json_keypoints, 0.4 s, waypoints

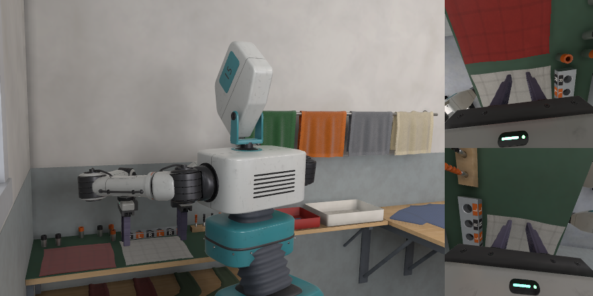R 463 4 39, 1 0 -100, -96 26 -1, 40. L 525 220 39, 1 0 -100, 96 -26 1, 40. Base. Camera -940 840 609, 80 -59 -13, -59 -81 2
{"right": {"points": [461.8, 4.2, 159.1, 491.5, -3.7, 39.3, 433.7, 12.2, 38.9]}, "left": {"points": [524.1, 219.4, 159.1, 554.3, 211.8, 39.3, 496.3, 227.6, 38.8]}, "base": [0.0, 0.0, 0.000]}

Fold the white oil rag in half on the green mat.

{"right": {"points": [445.4, 8.4, 147.6, 474.5, 0.5, 27.7, 416.6, 16.4, 27.6]}, "left": {"points": [507.2, 223.7, 147.3, 536.6, 215.9, 27.4, 478.6, 231.8, 27.2]}}
